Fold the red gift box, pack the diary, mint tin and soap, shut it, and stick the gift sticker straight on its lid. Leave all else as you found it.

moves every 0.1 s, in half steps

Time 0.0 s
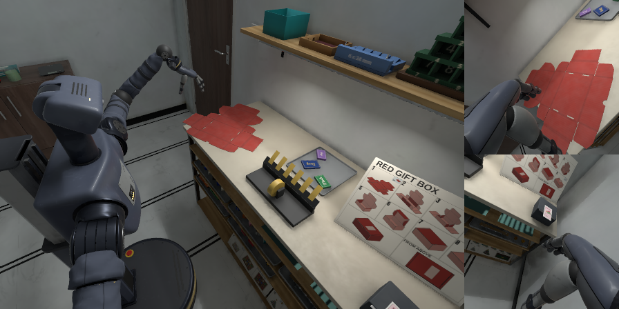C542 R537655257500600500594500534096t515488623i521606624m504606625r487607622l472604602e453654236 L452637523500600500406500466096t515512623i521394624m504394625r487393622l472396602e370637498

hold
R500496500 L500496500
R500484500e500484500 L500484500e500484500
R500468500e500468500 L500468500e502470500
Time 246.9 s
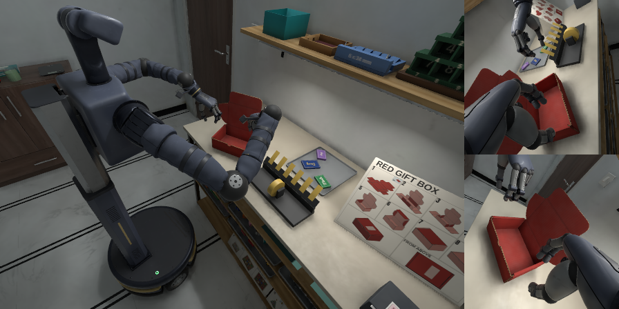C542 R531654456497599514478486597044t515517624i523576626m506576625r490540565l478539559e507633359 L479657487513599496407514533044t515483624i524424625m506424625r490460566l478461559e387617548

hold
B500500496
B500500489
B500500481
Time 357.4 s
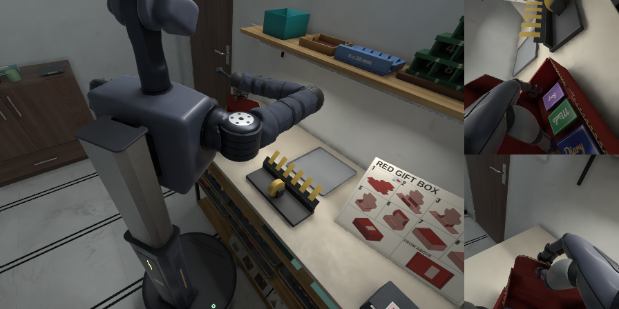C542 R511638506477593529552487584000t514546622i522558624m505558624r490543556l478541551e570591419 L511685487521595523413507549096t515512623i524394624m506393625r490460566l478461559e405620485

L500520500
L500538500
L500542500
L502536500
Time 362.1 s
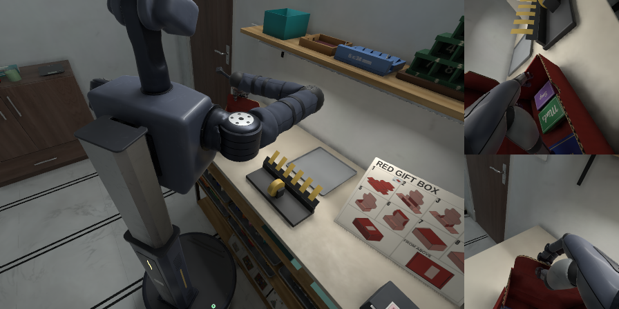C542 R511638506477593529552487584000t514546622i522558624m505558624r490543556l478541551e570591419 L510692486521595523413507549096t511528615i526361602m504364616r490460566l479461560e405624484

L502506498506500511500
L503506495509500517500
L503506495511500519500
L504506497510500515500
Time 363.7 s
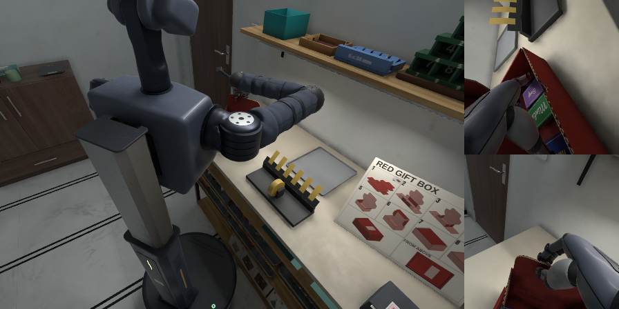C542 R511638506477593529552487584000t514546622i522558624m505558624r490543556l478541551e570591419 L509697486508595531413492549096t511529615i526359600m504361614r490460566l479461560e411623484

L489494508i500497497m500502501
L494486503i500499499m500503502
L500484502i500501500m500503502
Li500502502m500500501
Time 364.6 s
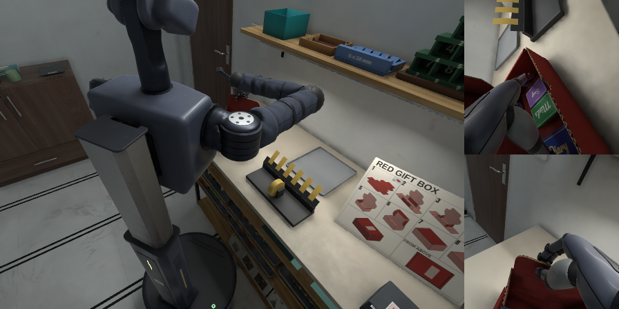C542 R511638506477593529552487584000t514546622i522558624m505558624r490543556l478541551e570591419 L508694487506595531411491546096t512526617i526367608m505370619r490460566l479461560e410621485

L509470503506446497500
L505480503506440497500t501492503
L499492504506438497500t500495501i500505501m500500501
L499496504506438497500t500491502i499505501m500502501r500500498l500500498
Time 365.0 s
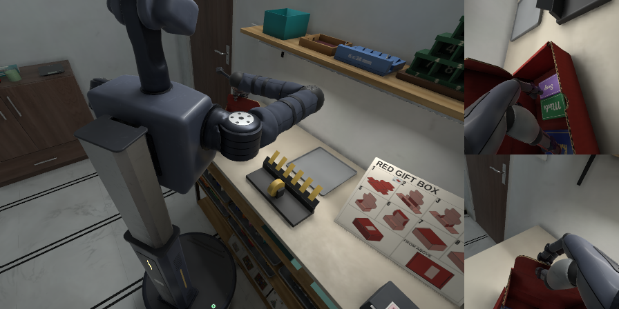C542 R511638506477593529552487584000t514546622i522558624m505558624r490543556l478541551e570591419 L508690487494594534400492505092t515506625i524400626m506398625r490460566l479461560e409627482

L497500507506440497500t500499500i500501500m500502500r500499500l500500499
Ri499485493 L497502507506440497500t500495501i500503501m500506500r500500499l500500498
L493504507506440499500t500505499i500497499m500500499r500500501l500500501
L491504507506440499500
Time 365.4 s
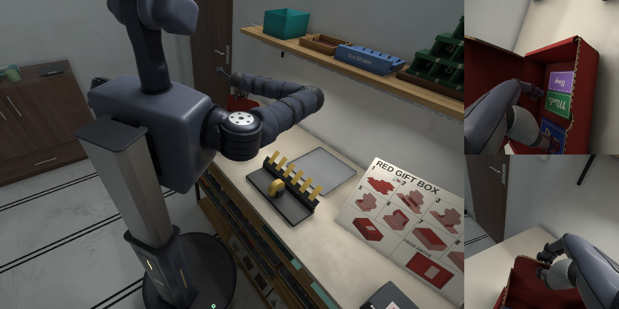C542 R511638506477593529553487584000t514546622i524557624m505558624r490543556l478541551e570591419 L507690489481593532408494462085t515502626i524403626m506402626r490460565l478461558e414635477

Ri497487494 L490508512506438499500i500497499e537526478
L484512515506438499500e537522478
L478514517506440499500e533520477
L475514520506440499500e529520478
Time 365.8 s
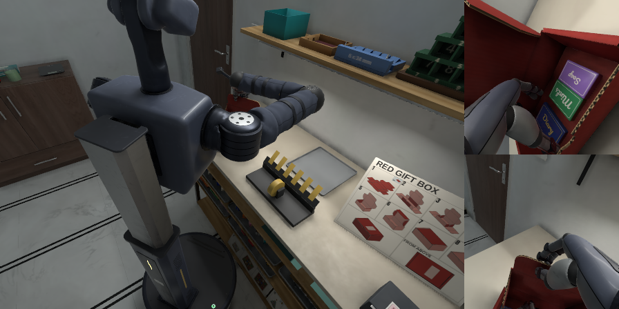C542 R511638506477593529552487584000t515546622i524558624m506558624r490543556l478541551e570591419 L503692492469592525434498425092t515507625i524400625m506400625r490460566l478461560e421640472

L478512515506454499500
L489508508502478500500
hold
L500500500500500502500
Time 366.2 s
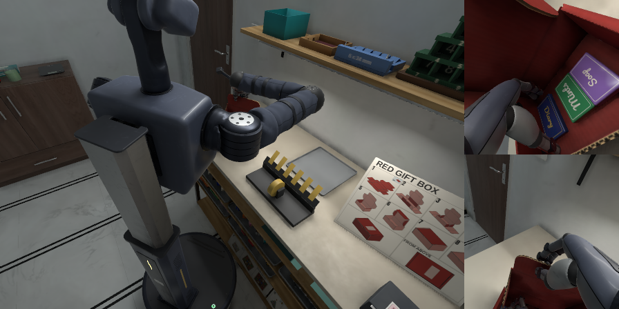C542 R511638506477593529552487584000t514546622i524558624m506558624r490543556l478541551e570591419 L500693494465592519451500413092t515507625i524400625m506400625r490460566l478461560e424642469

hold
hold
L501510504
L499520508
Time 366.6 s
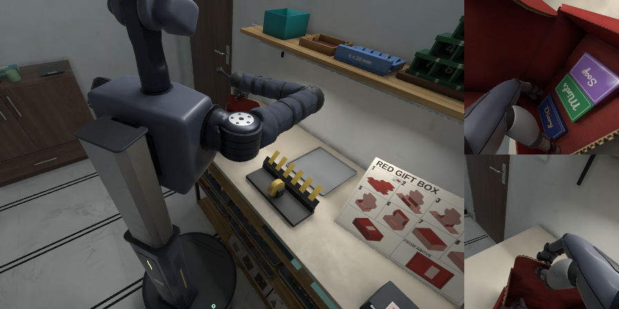C542 R511638506477593529552487584000t514546622i524558624m506558624r490543556l478541551e570591419 L500694494465591520451500413092t515507625i524400625m506400625r490460566l478461560e424642469

L499524506
L498520502
L500512500
hold
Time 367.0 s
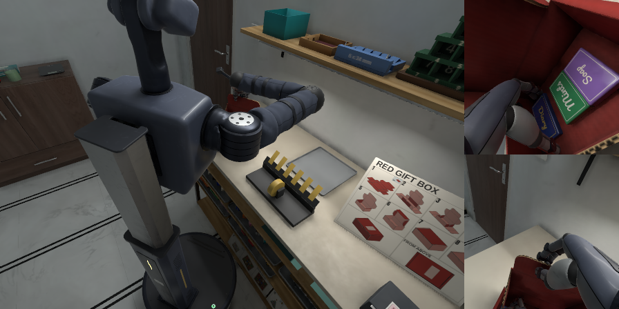C542 R511638506477593529552487584000t515546622i524558624m506558624r490543556l478541551e570591419 L500698494465591520451500413092t515507625i524400625m506400625r490460566l478461560e424643468

hold
Lt500497500i500505500m500505500
Lt500490500i500506500m500506500
Li500505500m500506500
Lt500497499i500506500m500505500
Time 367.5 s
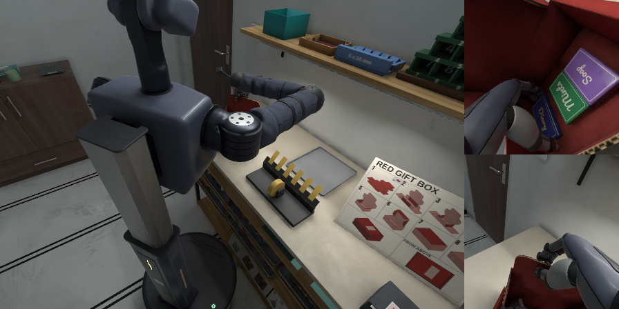C542 R511638506477593529552487584000t515546622i524558624m506558624r490543556l478541551e570591419 L500698494465591520451500413082t515501625i524404625m506404625r490460566l478461560e424643468

Lt500496501i500506501
Lt501480501i499512501m500510500r500500498l501500498
Lt502463499i499517501m500515499r500500497
Lt502460497i499519500m500516498l501499497
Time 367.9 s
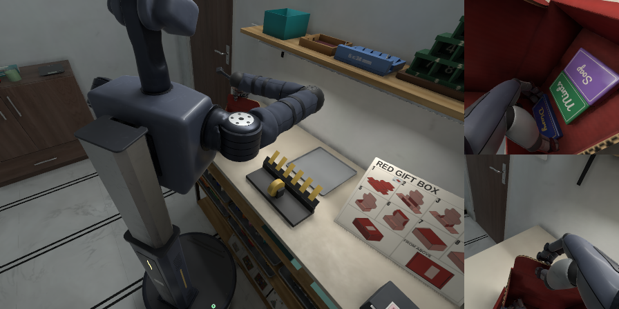C542 R511638506477593529552487584000t515546622i524558624m506558624r490543556l478541551e570591419 L500698494465591520451500413078t515501625i524406625m506409625r490460565l479461559e424643468

Lt502459495i498523499m500516498r500500497
Lr500500497l501500498
Ll500500498
Lt505467495m500515498r500500497l500500498
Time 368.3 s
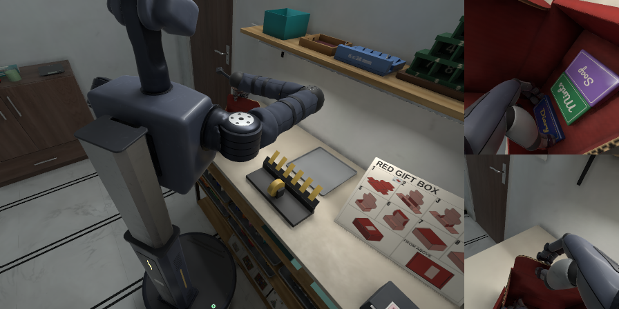C542 R511638506477593529552487584000t515546622i524558624m506558624r490543556l478541551e570591419 L500697495465591520451500413066t511492625i524410625m506413625r490460561l479460555e425643468

Lt505476498i499515500m500511499l500500498
Lt505481498i499512500m500509499
L496502499t504489500i499507501m500504500r500500501l501500500
L495498497t504503501i499497501m500494501r500500503l500500504
L495498497502500498500t503513500i500491500m501488500r500501504l500501503
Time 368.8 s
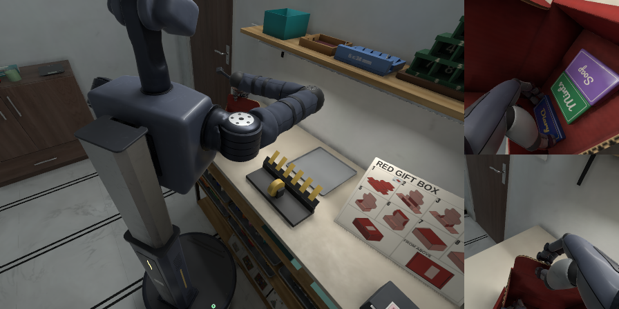C542 R511638506477593529552487584000t515546622i524558624m506558624r490543556l478541551e570591419 L500697494464591520451500413067t513492625i524408626m506412625r490460560l479460555e424643469

L497500496504500497500t503515499i500491500m501487500r500501503
L497506496t502515498i500493499r500500502l500500502
L500510498m500497500r500500502
L500510502t500501500i500500499
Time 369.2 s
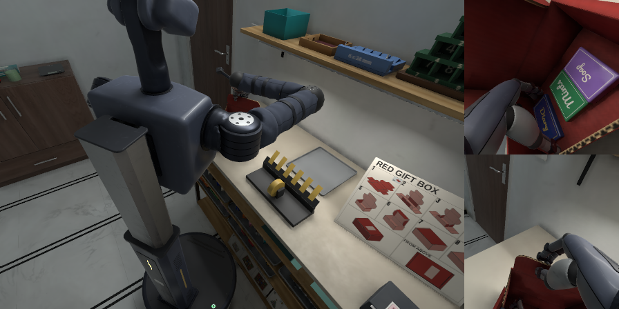C542 R511638506477593529552487584000t515546622i524558624m506558624r490543556l478541551e570591419 L499697494465591521451502413094t515508624i524399625m507400625r490461564l478461558e423644468

L500508500t500499500r500500502l500500502
Rt503525486i497485494 Lt500498500r500499501
L500502500i500500501
Li500501501r500499501
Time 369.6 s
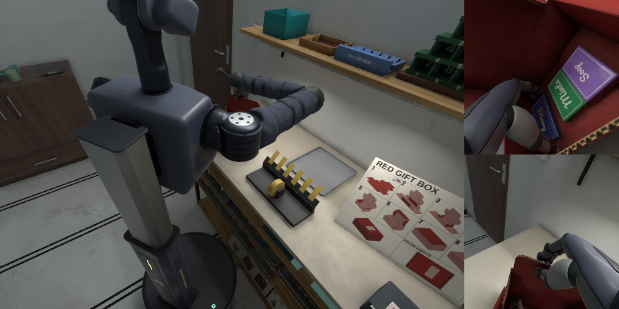C542 R511638506477593529552487584000t515546622i523558624m506558624r490543556l478541551e570591419 L499698494465591521451502413092t515507624i523399625m507399625r490460566l478461560e423644468

hold
Lt500495500i500504500m500504500
Lt500494500i500510500m500505500
Lt500495500i500505500m500505500
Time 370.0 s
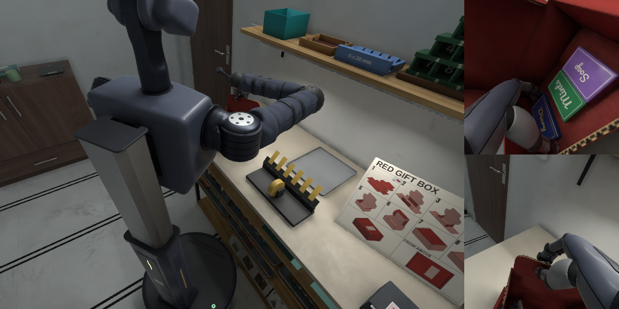C542 R511638506477593529552487584000t515546622i523558624m506558624r490543556l478541551e570591419 L499698494466591521451502413088t515504624i523400625m506402625r490460566l478461560e423644468

Lt500495500i501506500m500505500
Lt500499500i501501500m500505500
Lt500485501i500508501m500506500r500500499l501500499
Lt501470499i500516501m500513499r500500497l501500497
Lt502460496i499522501m500518498
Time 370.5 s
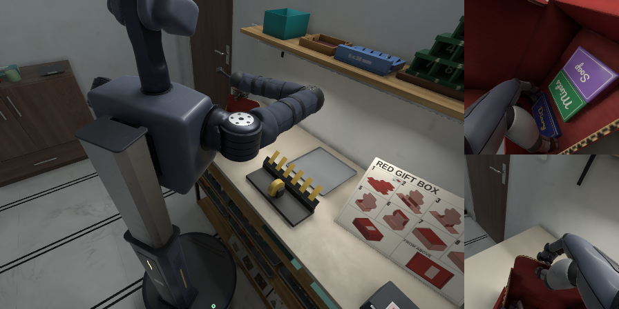C542 R511638506477593529552487584000t515546622i523558624m506558624r490543556l478541551e570591419 L499698494466591522451502413080t515499624i523404625m506405625r490460565l479461559e423644468

Lt502463496i499521501r500500497l501500497
Lt501466497m500515500r500500497l501500497
L504502499t501472498i499517501m500511500
L506498497t501476499i499515501m500509500r499500497l500500498
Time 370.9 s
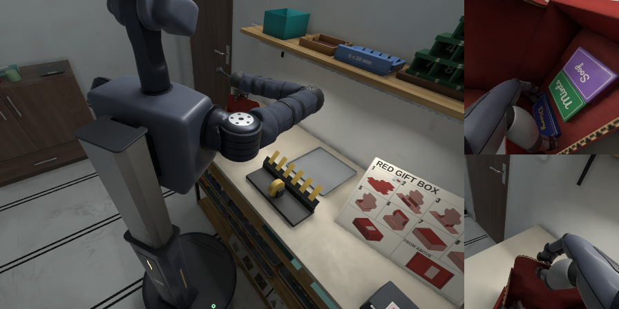C542 R511638506477593529552487584000t515546622i523558624m506558624r490543556l478541551e570591419 L500698494465591522451502413077t515498625i524404625m506408625r491460561l480461555e424644468

L511498494t501478499i499514501m501508500r499500497l500500498
L517498491t501480499m501507500l500500498
L519500491i499515501r500499497l500499498
L519502491t501482500i499513501m500506500
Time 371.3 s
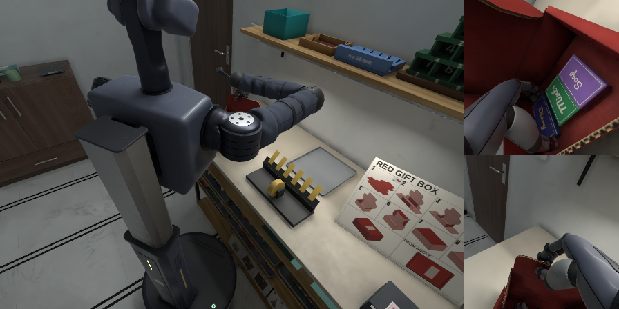C542 R511638506477593529552487584000t515546622i523558624m506558624r490543556l478541551e570591419 L502698492465591521451502413077t515498624i524404625m506408625r490460558l479460553e426644467

Lt501484500i499511501m500505500l500499499
Lt501486501i499510501m500504501r500499499l500499499
Lt501486501
Li498511501r500498499l500499499
L500502500t501488500i499509501m500503500r500499500
Lt500496500i500503500m500501500
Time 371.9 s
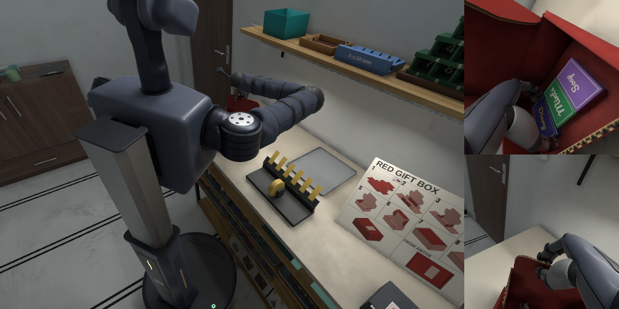C542 R511638506477593529552487584000t515546622i523558624m506558624r490543556l478541551e570591419 L504698491465591521451502413078t515499624i524404625m506408625r490458556l478458551e428644466

Lt500501500i500499500m500499500r500501500l500501501
Lt500502500i500498500m500497500r500501500
Lt500503500i500497500m500496500
Lt500504500i500496500m500495500
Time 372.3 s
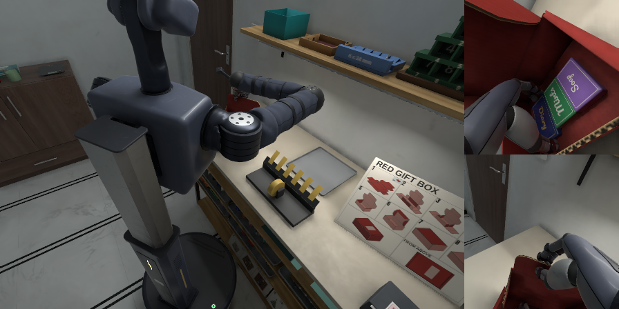C542 R511638506477593529552487584000t515546622i523558624m506558624r490543556l478541551e570591419 L504698491465591521451502413084t515502624i524401625m506405625r490459557l478459552e428644466

Lt500505500m501493500r500501504l501501502
Lt500503500i500501500m501494500l501501505
L500496502m500497500r499499505
L500474500500500498500m500500501r500500505e498488510
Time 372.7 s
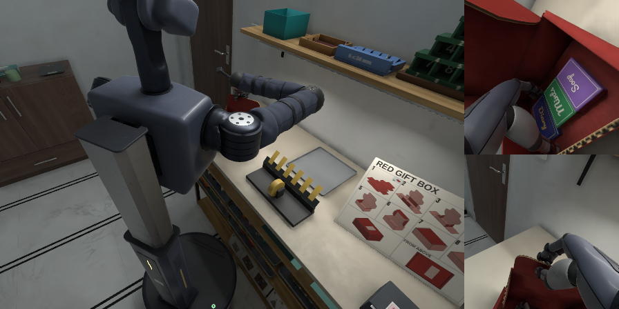C542 R511638506477593529552487584000t515546622i523558624m506558624r490543556l478541551e570591419 L504697491465591521451502413091t515506624i524401625m506399625r490459562l479460556e428644466

L498448500501500496500m500501500r500500504l500500502e492482517
L491426497507500491500m500501500r500501503l500500502e481484521
L482416490508502485500r500500502e463488524
L461420480503510477500l500500502e427490525
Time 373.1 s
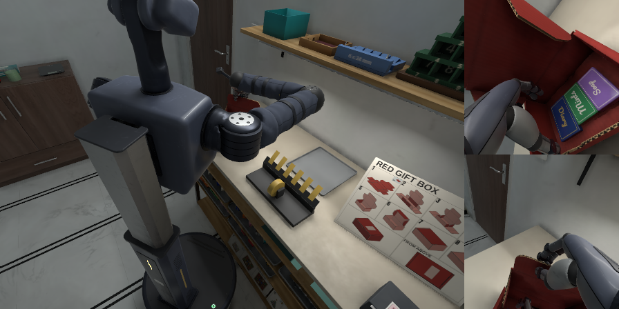C542 R511638506477593529552487584000t515546622i523558624m506558624r490543556l478541551e570591419 L502681490475593525450510414090t515506624i524401625m506400625r490460565l478460558e423641470

L440432475494520473500e390490522
L420454479481526470500e357484515
L414472493469526470500
L419486512457520472500
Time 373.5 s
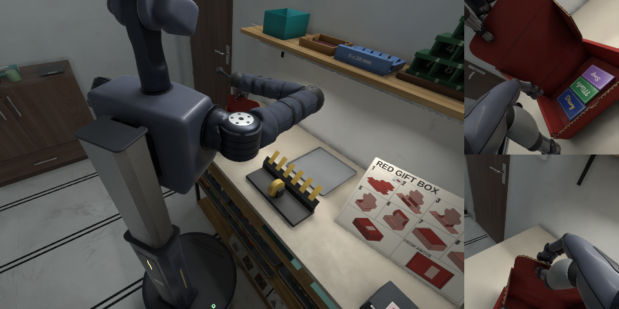C542 R511638506477593529552487584000t515546622i523558624m506558624r490543556l478541551e570591419 L486672486499599512438509422090t515505624i524401625m506400625r490460566l478460559e396638474

L430494531451514473500
L437498542448510473500
L442500545448508473500
L449500550448506473500
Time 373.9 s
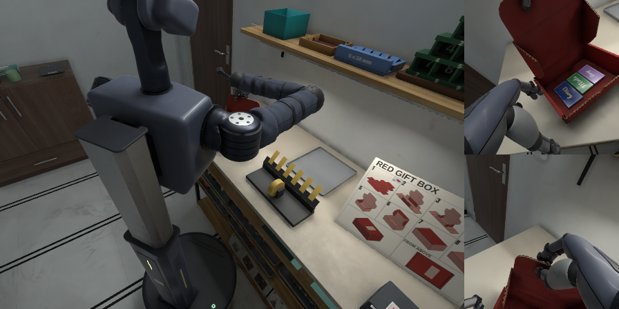C542 R511638506477593529552487584000t515546622i523558624m506558624r490543556l478541551e570591419 L474672493517595475432493427090t515505624i524401625m506400625r490460566l478460559e372628471

L458502555448506475500
L475502560448506473500
L491504564448506473500
L506504568448506475500
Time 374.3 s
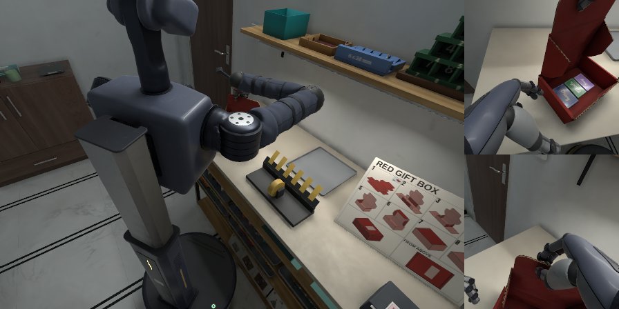C542 R511638506477593529552487584000t515546622i523558624m506558624r490543556l478541551e570591419 L470672502529578445427480434090t515505624i524401625m506400625r490460566l478460559e370625472

L516504566450506475500
L519506560456506476500
L518508552461504480500
L514504542467504485500
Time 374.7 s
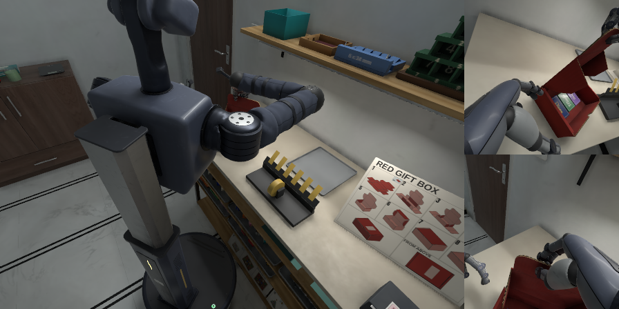C542 R511638506477593529552487584000t515546622i523558624m506558624r490543556l478541551e570591419 L474671515537546420420472447090t515505624i524401625m506400625r490460566l478460559e389631477

L507504523483502492500
L503502508
hold
hold
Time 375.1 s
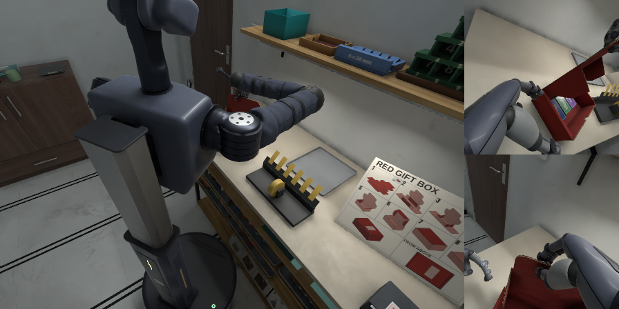C542 R511638506477593529552487584000t515546622i523558624m506558624r490543556l478541551e570591419 L475671517538542417419472449090t515505624i524401625m506400625r490460566l478460559e396631479

hold
hold
L498504502
hold
hold
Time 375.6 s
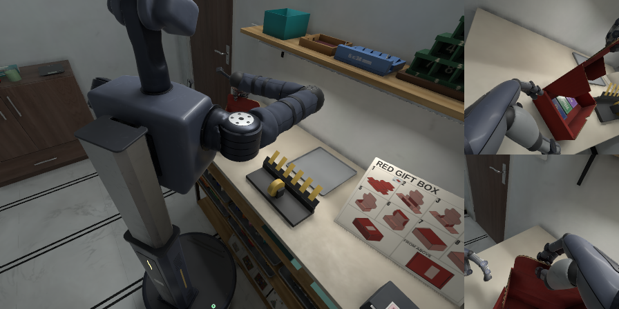C542 R511638506477593529552487584000t515546622i523558624m506558624r490543556l478541551e570591419 L474672517538542418419472448090t515505624i524401625m506400625r490460566l478460559e396631479

L527516502t500501500i500499500m500499500
L553534502t500507499i500496500m500493500
L567542500
L564540499500498500500i500497500
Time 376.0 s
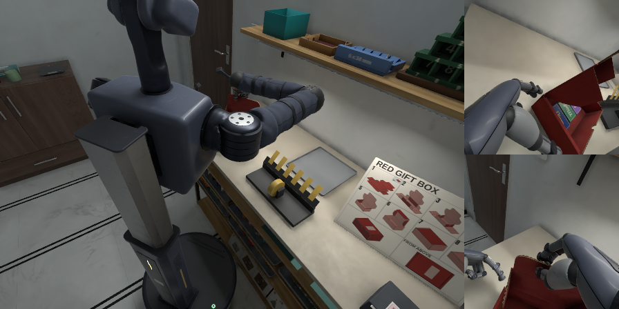C542 R511638506477593529552487584000t515546622i523558624m506558624r490543556l478541551e570591419 L485679517538542417419472449096t515512623i524397625m506394625r490460566l478460559e407631479

L557534490i500497500
L548528481
L538522472
L530516467
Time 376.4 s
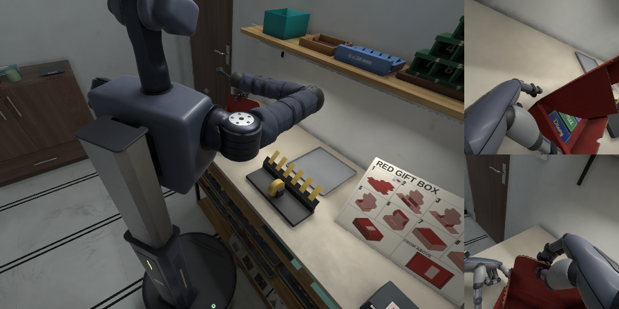C542 R511638506477593529552487584000t515546622i523558624m506558624r490543556l478541551e570591419 L495684513538542418419472448096t515512623i524396625m506394625r490460566l478460559e416634478

L518510471
L509506476
L502504486e484502498
Le492496503
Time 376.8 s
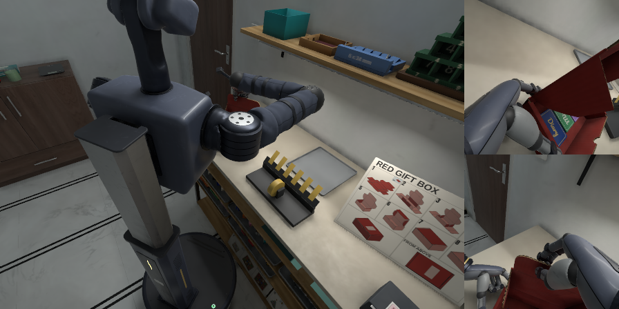C542 R511638506477593529552487584000t515546622i523558624m506558624r490543556l478541551e570591419 L496685508539542418420472448096t515512623i524395624m506394625r490460566l478460559e412636476

hold
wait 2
Li499499500
L502498498
hold
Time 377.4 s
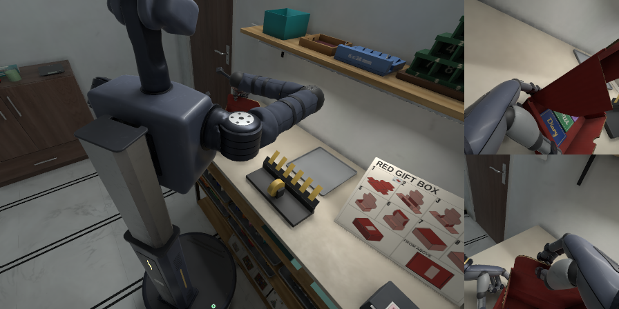C542 R511638506477593529552487584000t515546622i523558624m506558624r490543556l478541551e570591419 L496685508539542418420472448096t515512623i523394624m506393625r490460566l478460559e412636476

hold
hold
hold
Li501501500
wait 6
Li500501500
hold
Li500503501
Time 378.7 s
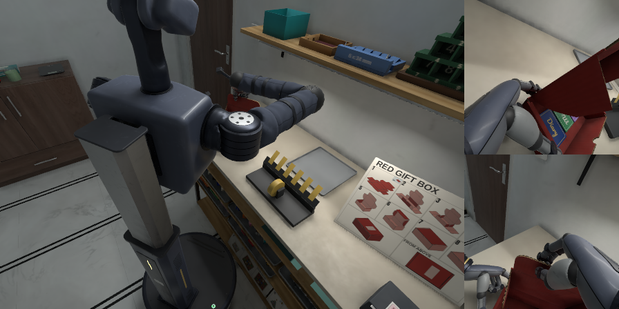C542 R511638506477593529552487584000t515546622i523558624m506558624r490543556l478541551e570591419 L497685508539542418420472448096t515512623i524395624m506393625r490460566l478460559e412636476

Li500504501
Li500506502
Li499507502
Li499508502
Rt503525487i497484493 Li499509502
Li500509502
Li500508502
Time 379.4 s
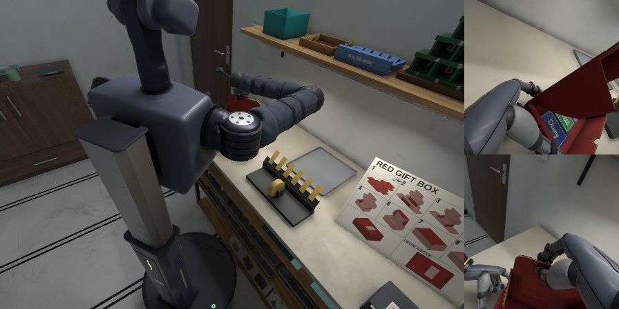C542 R511638506477593529552487584000t514546622i522558624m506558624r490543556l478541551e570591419 L497685508539542418420472448096t515512623i523400625m506393625r490460566l478460559e412636476

Li500508502
Li500508502
R502504500505498495500
R502502500517496489500
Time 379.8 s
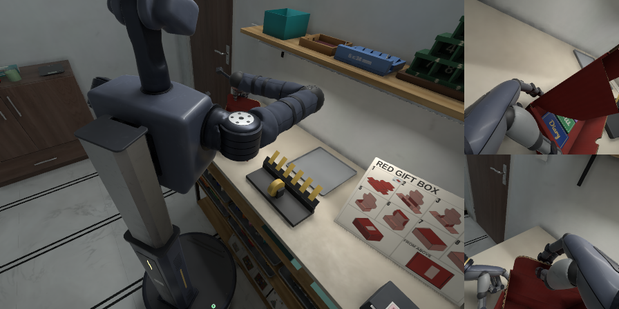C542 R511638507478593530551485584000t514546622i522558624m505558624r490543556l478541551e570591419 L497685508539542418420472448096t515512623i523404627m506393625r490460566l478460559e412636476

R502502498524496486500
R501500496526496484500 Li499503501
R501500494526498484500 Li499501500
R499502492526500486500
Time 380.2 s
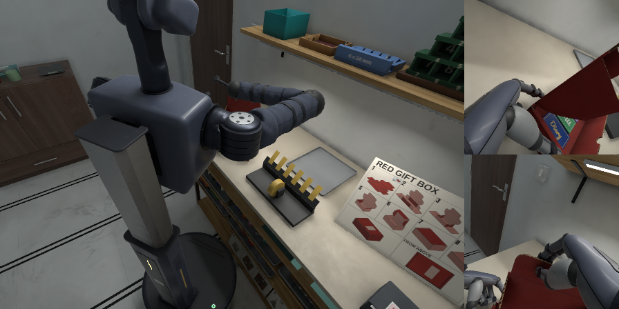C542 R511638506487588546546465581000t514546622i522558625m505558624r490543556l478541551e571595418 L496685508539542418420472448096t515512623i523406627m506393625r490460566l478460559e412636476

R497504492528500486500t503520490i499485494m500489494e500520498 Li500499499
R495504491528500484500t502514494i500487495m500491496 Li500498500
R495504491528500484500t502515493m500491495
R495504493526500486500t501517492i498486494m499490495
